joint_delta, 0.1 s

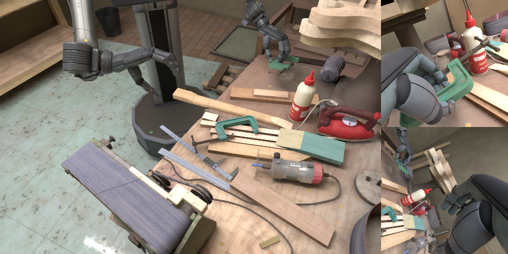R joints 45 8 87 81 -92 -78, 671 -1 1019, 27 59 -76, -41 78 47, 63, tips 18 15 148, 25 96 149, 5 96 149, -15 97 145, -33 98 130. L joints -36 41 136 -13 -52 81, 361 499 807, 46 -3 -89, -69 -64 -34, 19, tips 20 -40 148, 25 -78 149, 5 -76 149, -15 -75 145, -33 -73 129. Torso joints 721. Camera 1290 10 1495, -66 5 -75, 16 99 -7

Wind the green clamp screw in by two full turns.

R505491479491501462499t500500500i500501500r500500500 L544406489515629360485t499472490i499518494m500508496r500504498l500500500
